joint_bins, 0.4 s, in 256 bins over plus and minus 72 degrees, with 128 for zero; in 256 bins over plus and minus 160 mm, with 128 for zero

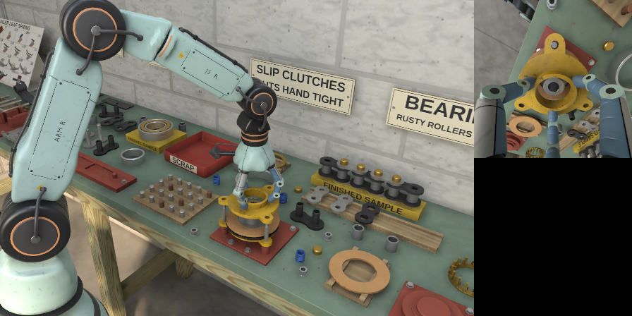R joints 31 10 106 7 55 -35, 371 -225 125, 0 -1 -100, 100 1 0, 64, tips 0 -38 146, 37 20 146, -35 20 146. Torso joints 160. Base. Camera -337 -685 707, 71 51 -49, 59 -81 0

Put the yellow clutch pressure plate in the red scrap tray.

116 126 123 125 134 136 89 128 128 128 128 128 128 128 128 128 128 128 128 128
